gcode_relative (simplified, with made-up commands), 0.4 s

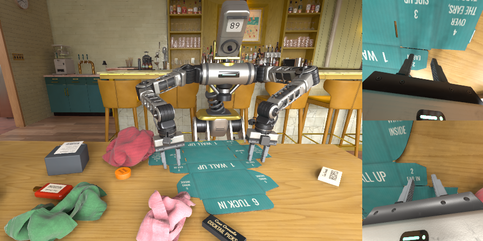R 504 -320 22, -2 10 -99, 21 -97 -10, 44. L 475 33 21, -1 -10 -99, 7 99 -10, 44. Base. Camera 1191 -316 402, -96 5 -28, 5 100 0

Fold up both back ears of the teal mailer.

T1 G91 G1 X0.1 Y0.2 Z-8.8
T2 G91 G1 X-0.1 Y-0.1 Z-8.5
